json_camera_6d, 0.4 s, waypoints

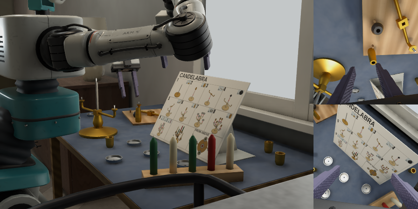R 89 -125 1119, 17 83 52, 90 8 -42, 128. L -118 -45 1617, 19 95 -26, 92 -8 39, 51. Base. Camera 401, 0 -98 -19
{"right": {"position": [0.089, -0.125, 1.119], "rotation": [0.397, -0.546, 0.738, 0.902, 0.081, -0.425], "gripper": 0.128}, "left": {"position": [-0.118, -0.045, 1.617], "rotation": [-0.346, 0.310, 0.886, 0.920, -0.076, 0.386], "gripper": 0.051}, "base": [0.000, 0.000, 0.000]}

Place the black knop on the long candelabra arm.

{"right": {"position": [0.089, -0.126, 1.119], "rotation": [0.397, -0.546, 0.738, 0.902, 0.081, -0.425], "gripper": 0.128}, "left": {"position": [-0.096, -0.024, 1.683], "rotation": [-0.692, 0.305, 0.655, 0.644, -0.150, 0.750], "gripper": 0.051}, "base": [0.000, 0.000, 0.000]}
